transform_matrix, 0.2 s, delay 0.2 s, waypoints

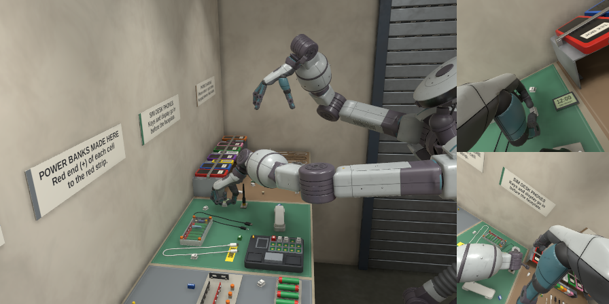R 723 -152 484, -1 0 -100, 100 0 -1, 119, tips 21 -14 152, 30 130 154, 6 130 155. L 950 -132 26, 0 0 -100, -98 -19 0, 4, tips 24 -40 133, 27 -75 135, 9 -54 81. Base. Camera 599 1331 773, 20 -93 -31, -98 -20 -4
right matrix: -0.002 1.000 -0.005 0.723 1.000 0.002 -0.002 -0.152 -0.002 -0.005 -1.000 0.484; gripper: 0.119; thumb: 0.021 -0.014 0.152; index: 0.030 0.130 0.154; middle: 0.006 0.130 0.155
left matrix: 0.193 -0.981 0.004 0.950 -0.981 -0.193 0.003 -0.132 -0.002 -0.005 -1.000 0.026; gripper: 0.004; thumb: 0.024 -0.040 0.133; index: 0.027 -0.075 0.135; middle: 0.009 -0.054 0.081
base: 0.000 0.000 0.000

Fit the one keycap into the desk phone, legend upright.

right matrix: 0.000 1.000 -0.001 0.722 1.000 0.000 0.000 -0.150 0.000 -0.001 -1.000 0.484
left matrix: -0.155 -0.988 0.002 0.895 -0.988 0.155 0.001 -0.062 -0.002 -0.001 -1.000 0.066; gripper: 0.000; thumb: 0.025 -0.045 0.131; index: 0.027 -0.072 0.133; middle: 0.009 -0.056 0.079
base: 0.000 0.000 0.001
